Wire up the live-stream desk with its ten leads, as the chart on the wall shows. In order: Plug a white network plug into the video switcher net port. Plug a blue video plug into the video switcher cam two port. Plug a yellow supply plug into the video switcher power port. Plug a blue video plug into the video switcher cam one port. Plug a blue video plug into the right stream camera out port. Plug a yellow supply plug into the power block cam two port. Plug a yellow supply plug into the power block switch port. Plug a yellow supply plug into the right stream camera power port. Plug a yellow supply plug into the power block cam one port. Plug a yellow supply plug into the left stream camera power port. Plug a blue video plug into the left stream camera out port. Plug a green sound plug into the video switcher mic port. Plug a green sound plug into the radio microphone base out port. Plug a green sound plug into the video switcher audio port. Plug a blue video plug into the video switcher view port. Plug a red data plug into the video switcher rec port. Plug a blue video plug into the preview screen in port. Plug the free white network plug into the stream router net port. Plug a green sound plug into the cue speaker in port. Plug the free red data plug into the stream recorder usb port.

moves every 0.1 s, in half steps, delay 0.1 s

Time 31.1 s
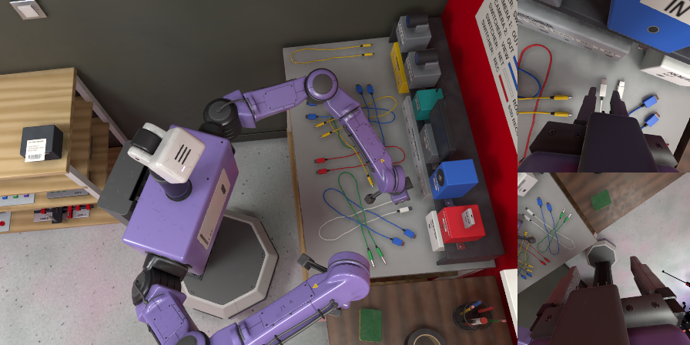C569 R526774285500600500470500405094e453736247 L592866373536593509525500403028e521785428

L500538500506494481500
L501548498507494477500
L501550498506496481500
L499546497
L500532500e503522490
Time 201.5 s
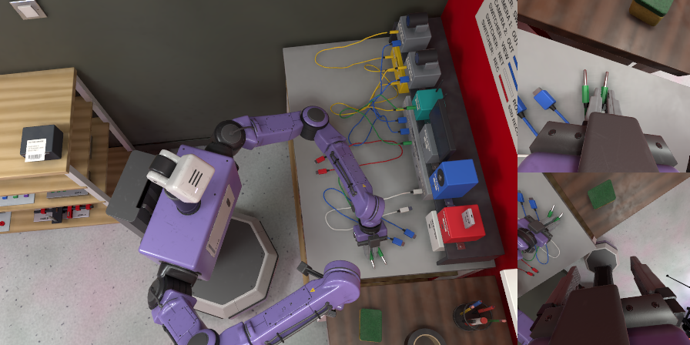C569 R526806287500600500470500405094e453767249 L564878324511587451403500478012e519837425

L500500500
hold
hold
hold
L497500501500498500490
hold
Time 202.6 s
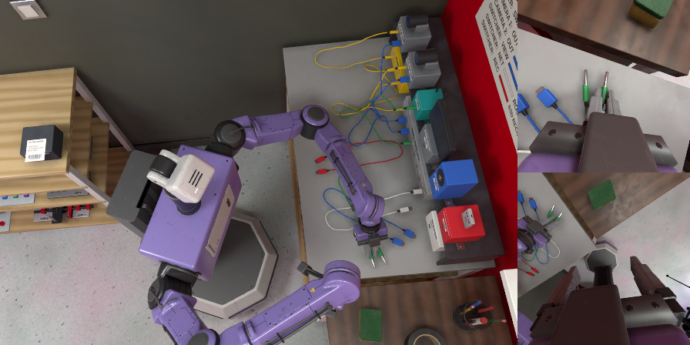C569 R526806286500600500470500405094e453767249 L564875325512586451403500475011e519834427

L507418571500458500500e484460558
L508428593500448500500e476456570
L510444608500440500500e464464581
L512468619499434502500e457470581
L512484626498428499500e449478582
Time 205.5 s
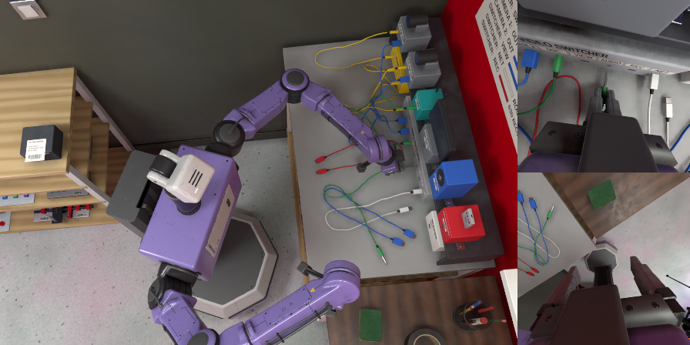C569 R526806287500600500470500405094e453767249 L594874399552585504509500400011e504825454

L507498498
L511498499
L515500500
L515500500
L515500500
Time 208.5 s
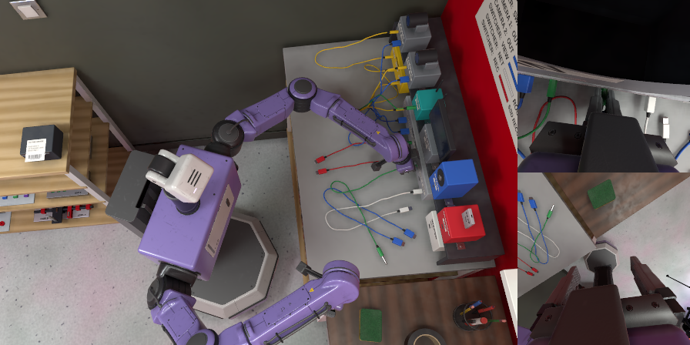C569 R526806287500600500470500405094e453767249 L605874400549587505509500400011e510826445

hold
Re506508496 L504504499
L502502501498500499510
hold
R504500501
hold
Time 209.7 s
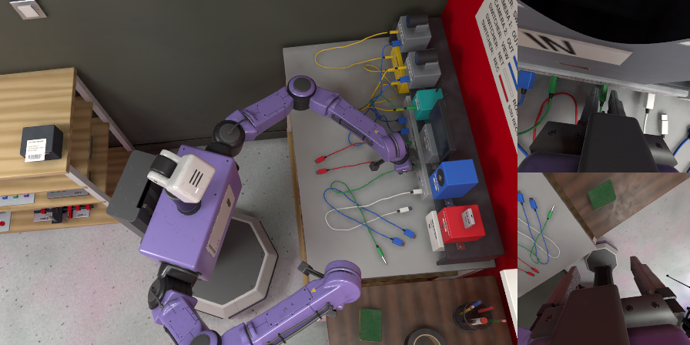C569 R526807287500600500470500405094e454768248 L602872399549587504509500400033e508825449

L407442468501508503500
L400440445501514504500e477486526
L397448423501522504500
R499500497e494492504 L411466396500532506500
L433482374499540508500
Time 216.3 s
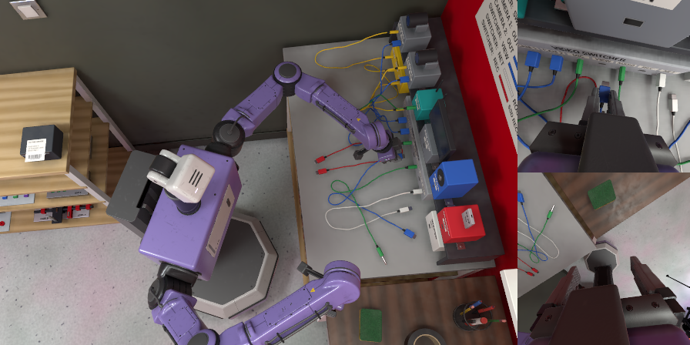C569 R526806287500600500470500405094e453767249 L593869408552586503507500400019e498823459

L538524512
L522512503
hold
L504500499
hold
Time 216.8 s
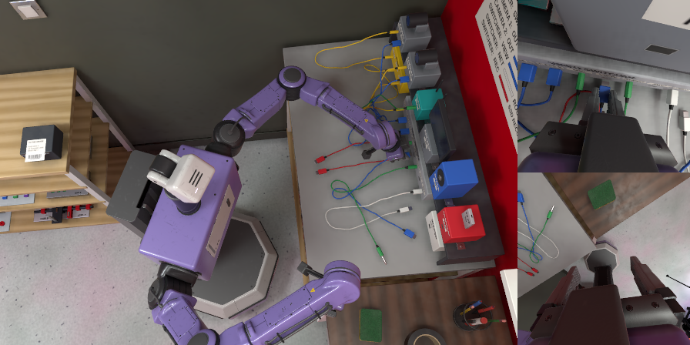C569 R526806287500600500470500405094e453767249 L600874411552585504508500400019e502825456

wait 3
L504498499
L508498501
L513498500
L515500500
L515500500
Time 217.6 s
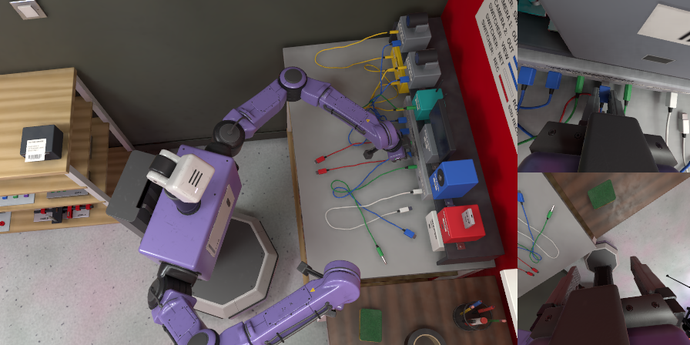C569 R526806287500600500470500405094e453767249 L601874411552585504508500400019e503825455

L516498503
L520498502
L522498503
L525500502
L527500502
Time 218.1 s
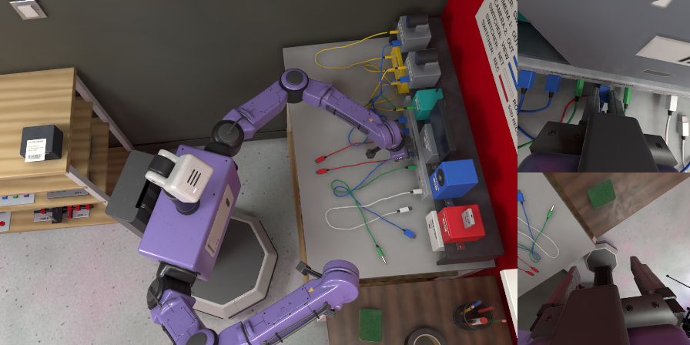C569 R525806287500600500470500405094e453767249 L602873411550586504508500400019e504825453

L530500503
L528500503
L532500504
L539500504
L508508501500500500500
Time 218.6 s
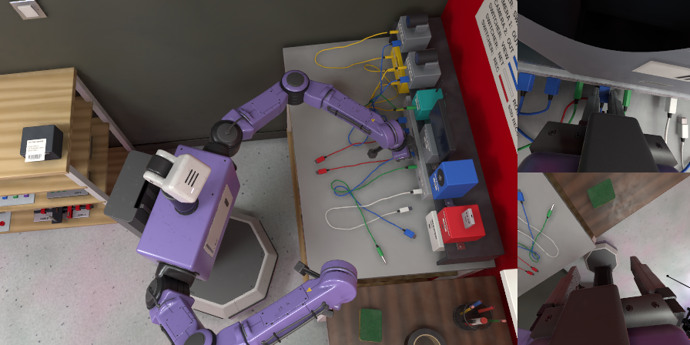C569 R524806287501600500470500405094e453767249 L603873411549587504508500400019e506825451

hold
hold
hold
hold
hold
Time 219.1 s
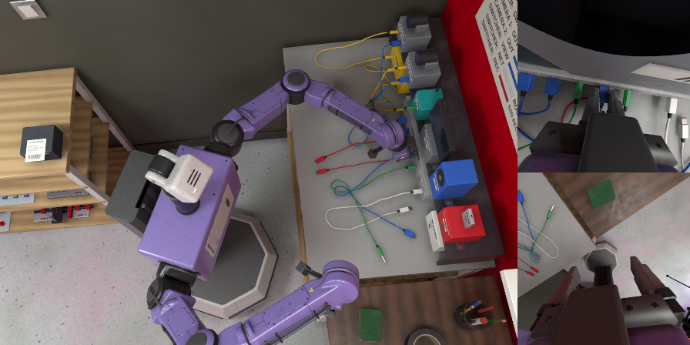C569 R525806286500600500470500405094e453767249 L603873411549587505509500400019e505825452

Re506510494 L508508501
L506506500
L504504501
R506502502 L504504501498500499511
hold
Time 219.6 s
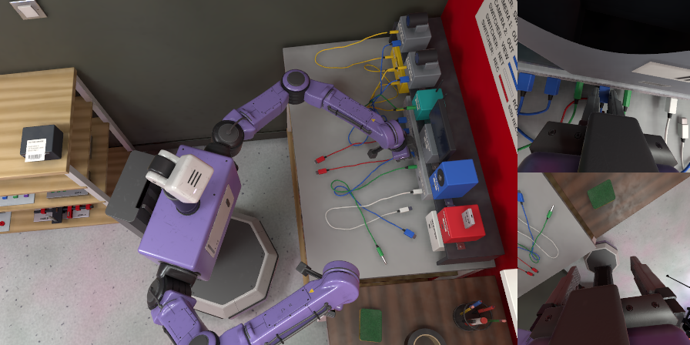C569 R526806286500600500470500405094e453769248 L603873411549587504509500400020e505825452

hold
L498498499500500500500
L494494500
L488490498
L475482498
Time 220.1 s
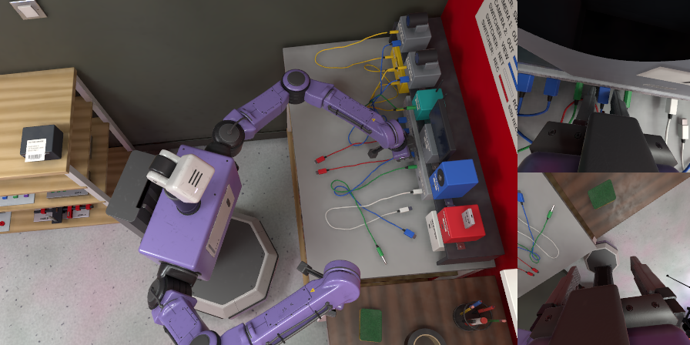C569 R526806287500600500470500405094e454769248 L604874411549587504509500400030e505825453

L457468497
L442448496
L433426493500502500500
L433418491499510502500
R499498497e492490506 L439424489499524502500
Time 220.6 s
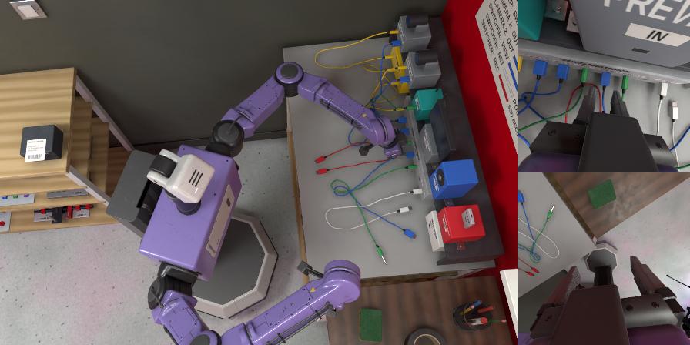C569 R526806287500600500470500405094e454769248 L593863410550587503507500400030e498821459

L444444486501542503500
L448470485501558503500
L448490485501570504500
L450500484501576504500
L449504484501578503500
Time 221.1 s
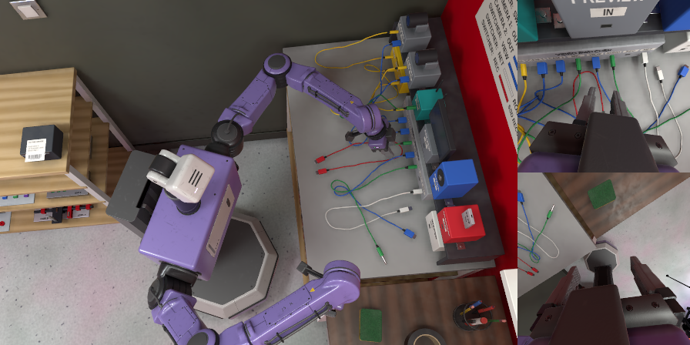C569 R526806287500600500470500405094e453767249 L583856408547588488474500403030e491819464

L449504484501580503500
L448506485501580503500
L448504485501580503500
L448506485501580503500
L447506487501580503500
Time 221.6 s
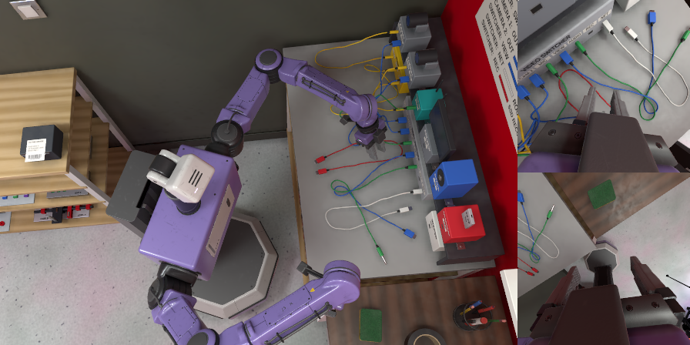C569 R526806287500600500470500405094e453767249 L571857405530589464423500436030e484818469

L445506487502580501500
L445504487504580501500
L445504489504578501500
L444506491504578501500
L444506491504578501500
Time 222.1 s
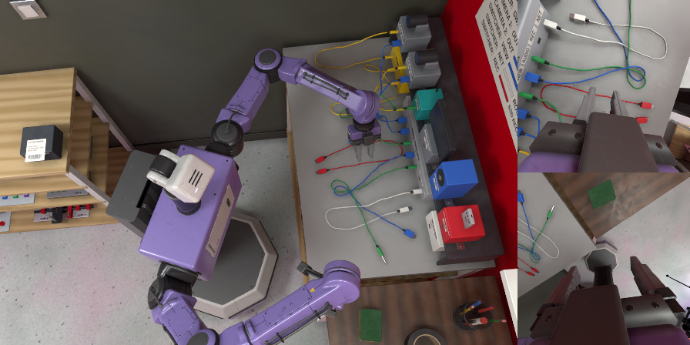C569 R526806287500600500470500405094e453767249 L560858402506590456401500487030e484818468

L444506492503580499500
Re502500501 L446506493503580499500e518508491
L446506493503580499500
L445506495504578499500
L445506495504578499500
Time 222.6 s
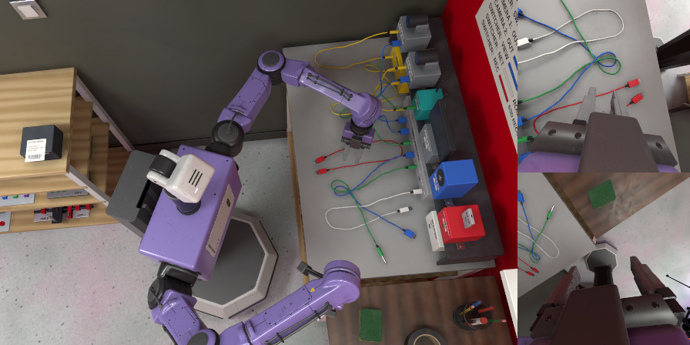C569 R526806287500600500470500405094e453767249 L548859401483591461409501542030e487819467

L446506498503578497500
L446506498503580497500
L446508498503580497500
L448510498503578497500
L450518499503578499500
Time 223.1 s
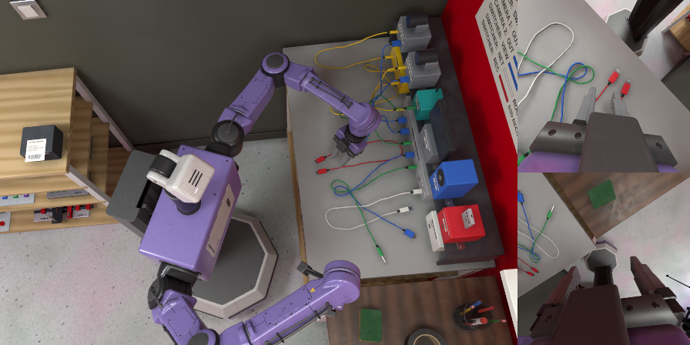C569 R526806287500600500470500405094e453767249 L537861400468592478446501584030e490819465

L452528499503574499500
L458532501501566498500
L466528500501550498500e504512495
L479520500501532498500
hold
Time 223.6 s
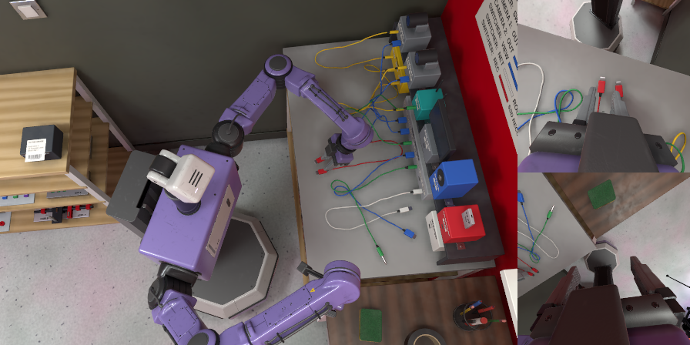C569 R526806287500600500470500405094e453768249 L529866400463593494486501599030e492821464

R500500500 L496504499500506500500
L498500499500502500500
hold
L500500500
L500502500
L501510498499494508500
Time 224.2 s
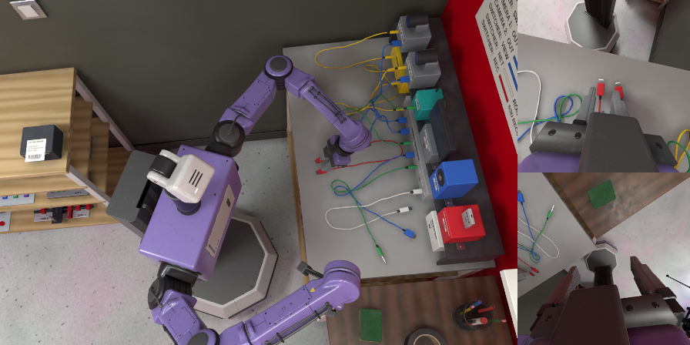C569 R526806287500600500470500405094e453768249 L529867400463593495489501599030e492821464

L499520496500490515500
L498534493498486520500
L498544493497484522500
L497548495
L499544497499492510500
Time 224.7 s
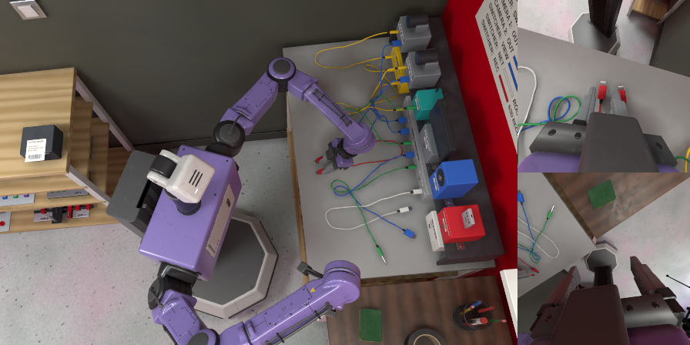C569 R526806287500600500470500405094e453768249 L529873399452587490481500598030e494823462

L498534499
L500524500
L500514500
L500506500500500500470
hold
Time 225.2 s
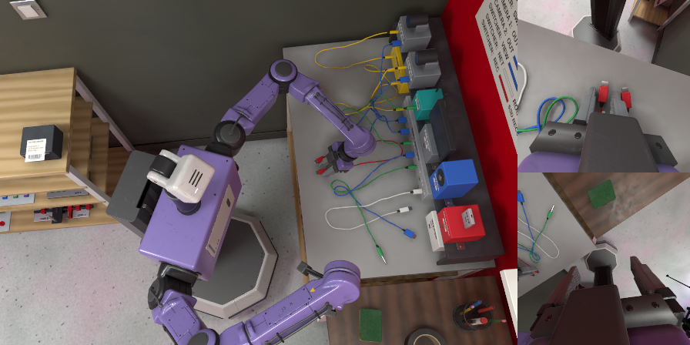C569 R526806287500600500470500405094e453768249 L529878399451586490479500598030e494824462

hold
L500500500
L500498500
L500492500
L503482499501498498500
L509464497500490500500
L518448495500476500500
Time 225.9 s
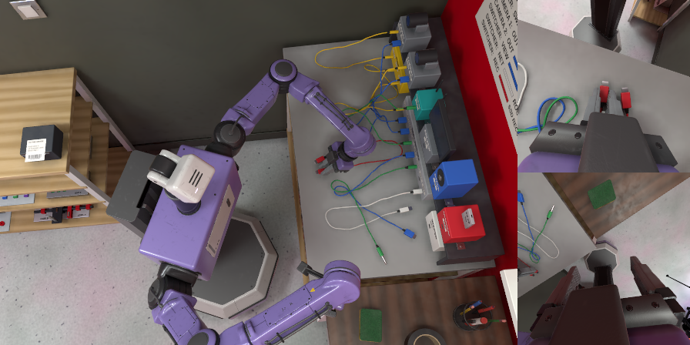C569 R526806287500600500470500405094e453768249 L529878399451586489479500598016e494824462

L532434491500458500500
L544430487500442500500
L554434484500430500500
L558442483497424501500
L560458483497422501500
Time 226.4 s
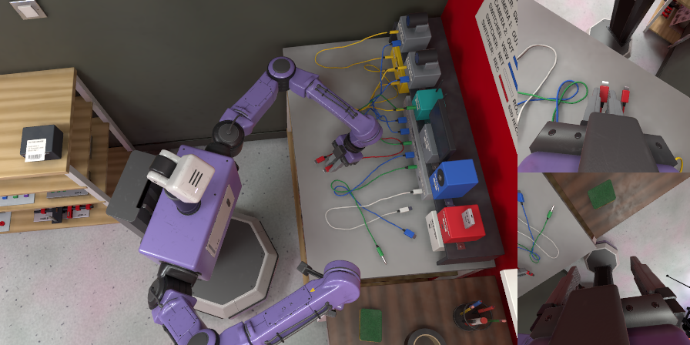C569 R526806287500600500470500405094e453768249 L536864397457587474447500585016e493820463

Re501500498 L562474484498422499500e489500507
L562488484500422500500
L563496487500422500500
L563498487500422500500
L563500487498422499500
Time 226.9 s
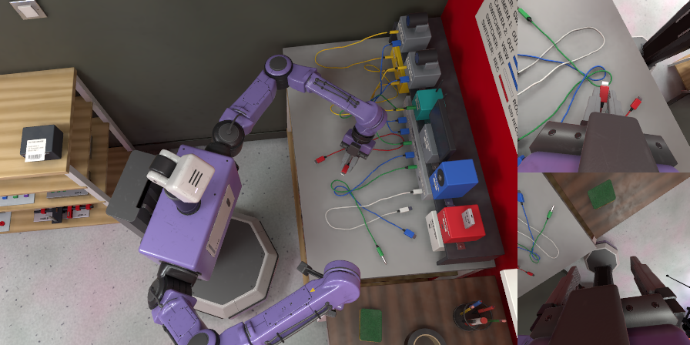C569 R526806287500600500470500405094e453768248 L549860394477586455410499544016e491820464

L563500487498422499500
L562500488498422499500
L564498491499422497500
L564498491501422498500
L564500491501422498500
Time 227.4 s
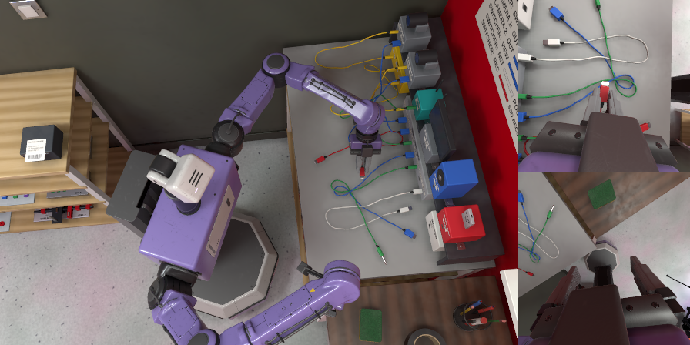C569 R526806287500600500470500405094e453768248 L562860391505586449401499490016e490819465

L562500490500422500500
L563500493499422497500
Re500500500 L561500492499422497500e519508487
L561498494499422497500
L561500494498422499500
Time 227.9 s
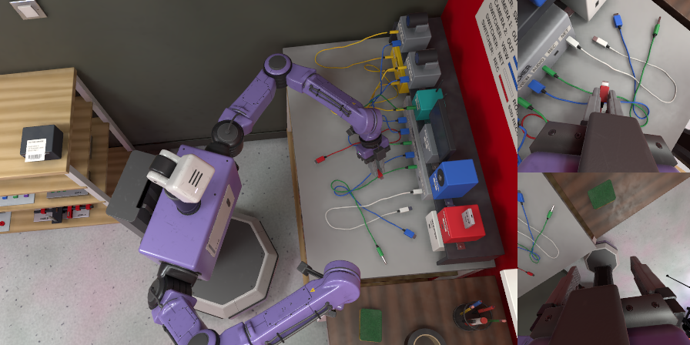C569 R526806287500600500470500405094e453768249 L575860390531586459421500439016e493820463

L560504496498422499500
L560514496500422500500
L560526496501422498500
L558540495501422498500e554514450
L558548497501424498500e556520442
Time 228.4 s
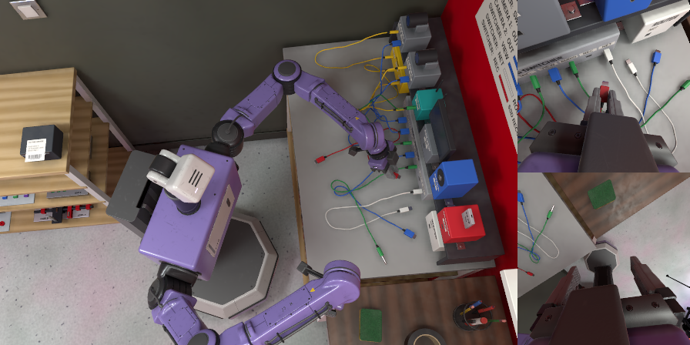C569 R526806287500600500470500405094e453768249 L587862389548586481465499406016e502821456

L555554499501430498500
L552548500501444498500
L548540501501460498500
L537526501500476500500
L527514502
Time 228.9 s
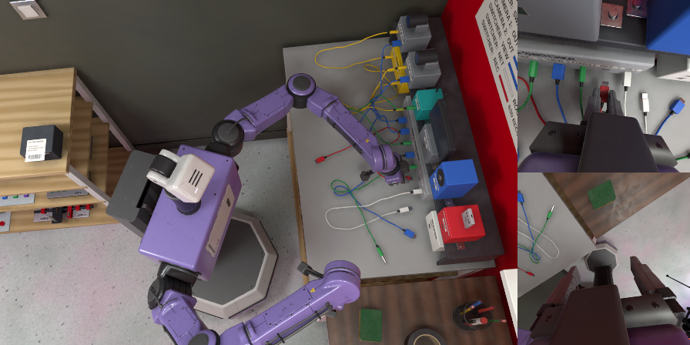C569 R526806286500600500470500405094e453767248 L599872388552585503506500400016e511824445

L514506502
hold
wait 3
L500500500
L504500499502500501500
L509498499
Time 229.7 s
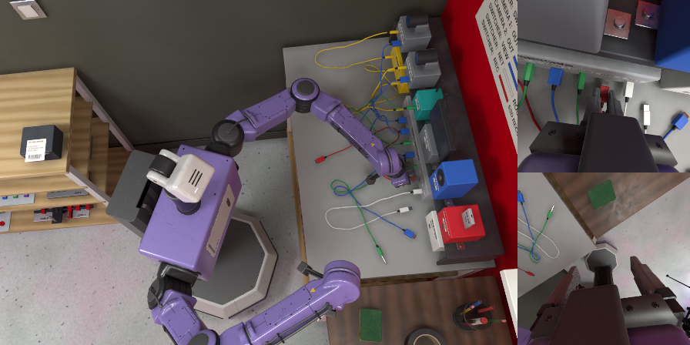C569 R526806287500600500470500405094e453767248 L601873388552585504509500400016e512824444

L513498500502502501500
L515498500
L515500500
L516500501500500500500
L516498503
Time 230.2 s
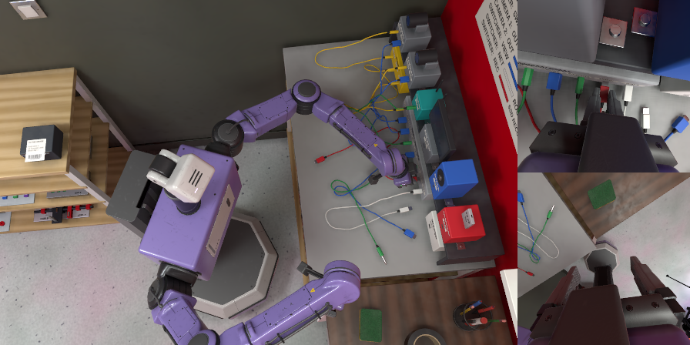C569 R526806287500600500470500405094e453767248 L603873388551586505508501400016e513824442

L520500502
L522500503
L525500502
L528500503
L530500503
